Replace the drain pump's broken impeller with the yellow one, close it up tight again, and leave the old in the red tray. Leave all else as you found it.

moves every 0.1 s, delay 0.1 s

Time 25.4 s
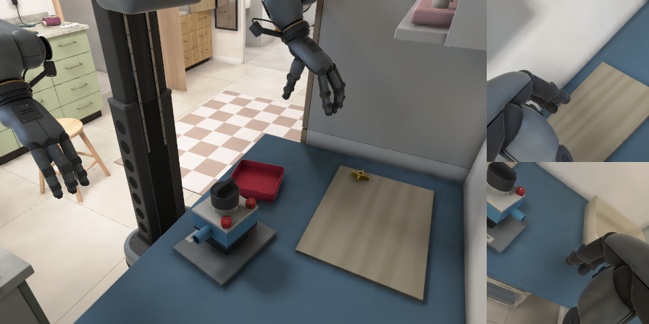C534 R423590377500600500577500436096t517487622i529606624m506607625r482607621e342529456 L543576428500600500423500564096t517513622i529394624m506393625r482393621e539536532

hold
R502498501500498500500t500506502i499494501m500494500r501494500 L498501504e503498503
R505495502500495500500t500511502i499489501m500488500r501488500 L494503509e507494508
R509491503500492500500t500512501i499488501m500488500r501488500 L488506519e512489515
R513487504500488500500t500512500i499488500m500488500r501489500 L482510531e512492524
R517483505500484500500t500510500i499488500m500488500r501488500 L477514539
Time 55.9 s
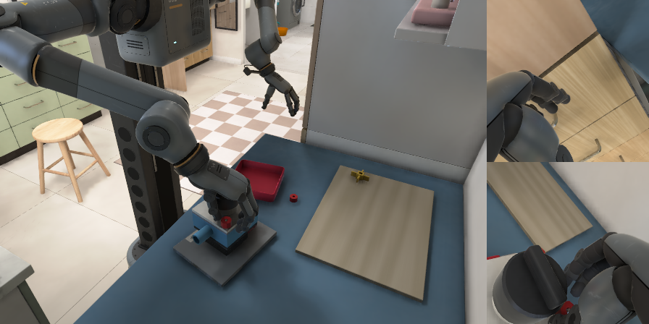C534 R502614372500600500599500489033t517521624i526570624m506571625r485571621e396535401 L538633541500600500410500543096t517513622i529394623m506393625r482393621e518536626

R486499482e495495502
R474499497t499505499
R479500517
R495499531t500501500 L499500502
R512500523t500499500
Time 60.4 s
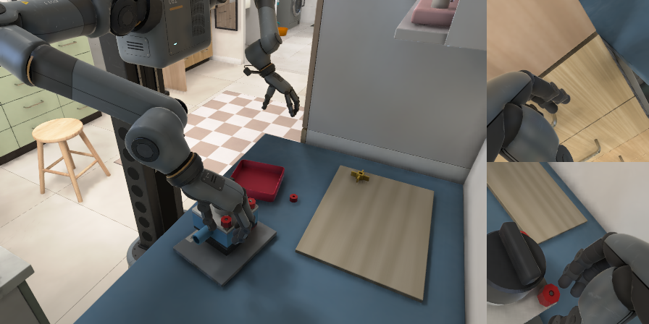C534 R497614366500600500599500489031t517523623i526570625m506570624r485571621e397534400 L538633540499600500410499543096t517513622i529394623m506393625r482393621e518536626

R498499529
R507499512i499492499
R509499494
R506499490i500499500m500495499
Ri500501500m500499500
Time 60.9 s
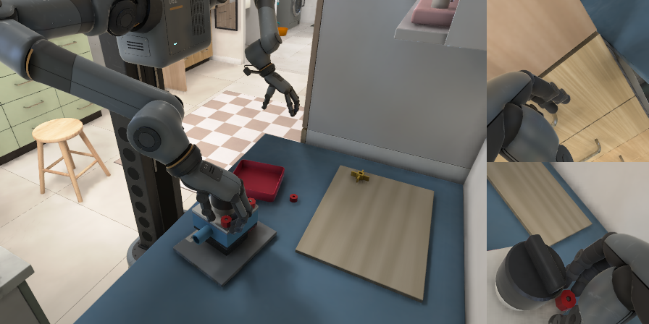C534 R498613371500600500599500489030t517523623i526570625m506571625r485571621e395532401 L538633541499600500410500543096t517513622i529394623m506393625r482393621e518536626

R500500499
hold
hold
R511501503
R518501503
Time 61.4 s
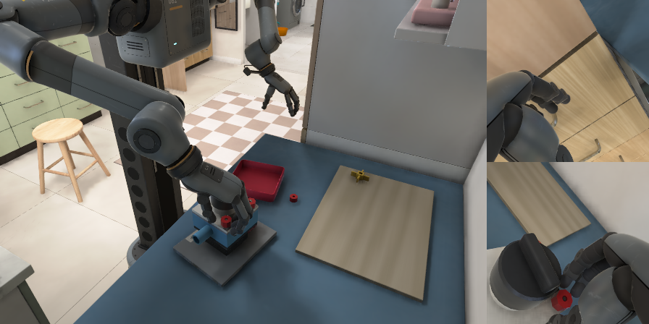C534 R498613371500600500599500489031t517523623i526571625m506570625r485571621e395533401 L538633540500600500410500543096t517513622i529394623m506393625r482393621e518536626

R512500492
R499500481
R484500486t500506499
R474500501t500505500e484481508 Le500500500
R481500520t500501500e483488509
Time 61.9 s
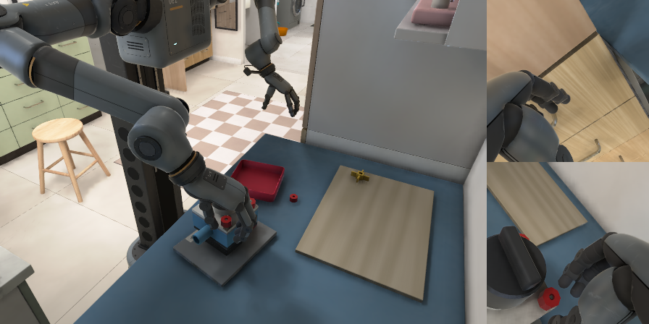C534 R498613367500600500599500489031t517523623i526571625m506570625r485571621e397536400 L538633540499600500410499543096t517513622i529394623m506393625r482393621e518536626

R497499529
R514501517i499493499e507505496
R525501498e516523492 Le500499501
R520499481i500499500m500497499e515526493
R504501476
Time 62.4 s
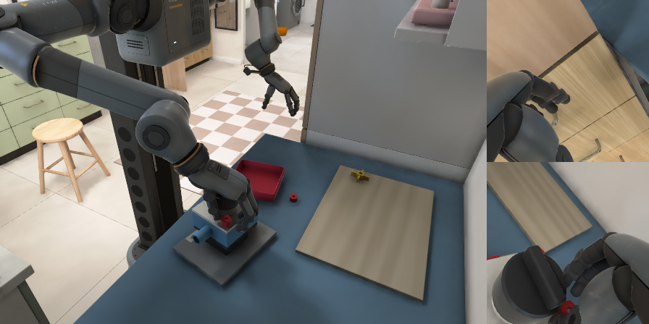C534 R502613372500600500599500489033t517521624i526570624m506571625r485571621e396536401 L538633541500600500410500543096t517513622i529394623m506393625r482393621e518536626

R485500483
R474499500t499505499
R481500520t500502500
R497499531
R513501519
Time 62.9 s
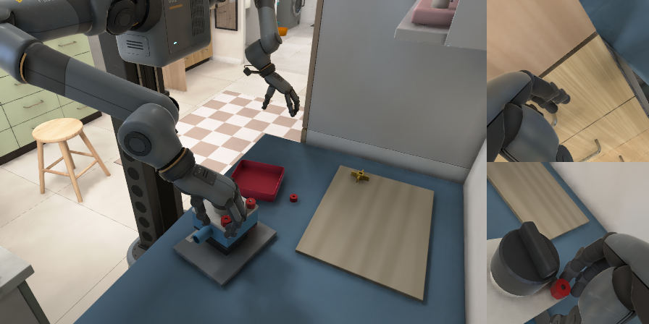C534 R495613371501600500599499489034t517523623i526576625m506571625r485571621e393534402 L538633540500600500410499543096t517513622i529394623m506393625r482393621e518536626

R524501498t500499500i500496499e516519492 Le500500501
R519499480i500499500e515524493
R503501476
R486500484t500504499i500501500
R475500500t500504500
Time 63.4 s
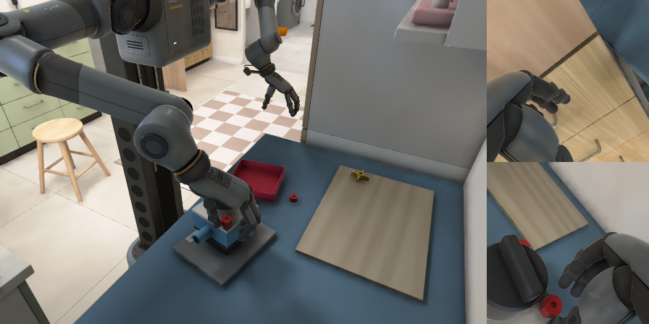C534 R501614367500600500599500489033t517521624i526570625m506570624r485571621e397539400 L538633540500600500410499543096t517513622i529394623m506393625r482393621e517536626

R483499519t500501500
R498499531
R514501518i499493499
R523501497i500497500
R517499480
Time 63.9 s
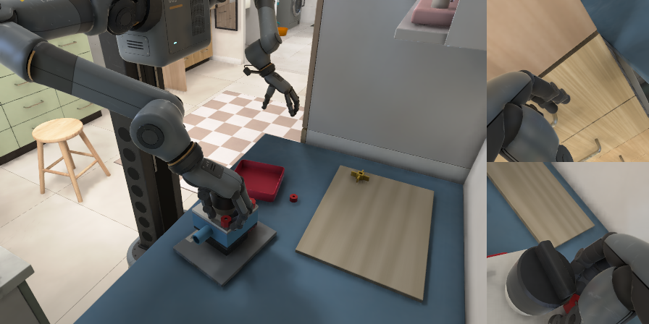C534 R499613374500600500599500489032t517523623i526570624m506571625r485571621e394534402 L538633541500600500410500543096t517513622i529394623m506393625r482393621e518536626

R503500475
R486500484e497490502 Le500500500
R476500500t500504500
R482499519t500501500
R497499530500501500500
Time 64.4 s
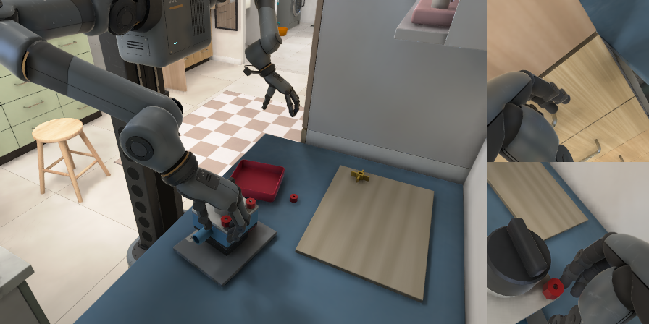C534 R495613368500600500599500489032t517523624i526573625m506570624r485571621e396532401 L538633540500600500410499543096t517513622i529394623m506393625r482393621e518536626

R506500517500507501500
R509500496500513501500
R506499488500511500500m500496499
Rm500499500
hold
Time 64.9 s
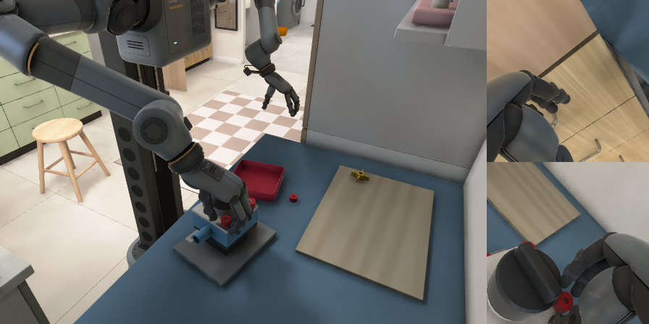C534 R498613371500600500597500475031t517523624i526570625m506570624r485571621e396529401 L538633540499600500410499543096t517513622i529394623m506393625r482393621e517536626

hold
hold
R501500501
R501500500t500505500i500495500m500495500r500496500
R501500500
